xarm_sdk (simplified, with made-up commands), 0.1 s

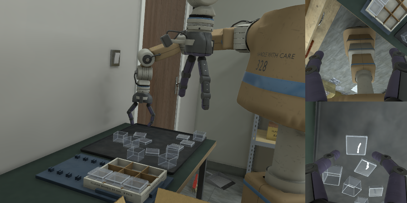R 322 -611 68, 0 0 -100, -93 37 0, 63, tips 0 -40 146, 0 40 147. L 344 39 314, 0 0 -100, 0 -100 0, 126, tips 0 75 146, 0 -74 147. Base. Camera 600 659 422, -25 -95 -19, -97 24 8
right.set_servo_cartesian([321.7, -610.8, 67.8, 180.0, 0.1, -111.5])
right.set_gripper_position(423)
right.move_thumb(0.0, -39.9, 145.5)
right.move_index(0.0, 39.5, 146.9)
left.set_servo_cartesian([344.4, 38.7, 314.0, -179.8, 0.1, 0.0])
left.set_gripper_position(850)
left.move_thumb(0.0, 74.6, 146.0)
left.move_index(0.0, -74.0, 146.6)
base.move(0.0, 0.0, 0.0)

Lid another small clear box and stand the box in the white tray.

right.set_servo_cartesian([321.4, -610.2, 64.3, 179.9, 0.1, -111.5])
right.set_gripper_position(425)
right.move_thumb(0.0, -40.5, 145.5)
right.move_index(0.0, 39.4, 147.0)
left.set_servo_cartesian([344.4, 38.5, 314.0, -179.9, 0.1, 0.0])
